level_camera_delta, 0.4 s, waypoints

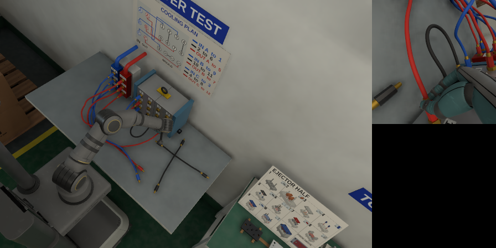R 108 1330 744, 40 90 15, -80 27 53, 6, tips 17 30 104, 14 48 106, 3 49 105. Base. Camera 1392, 17 84 51, 98 -19 0

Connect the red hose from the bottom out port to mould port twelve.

R497500496501501499494t499524489i502482492m501492497 B501500500
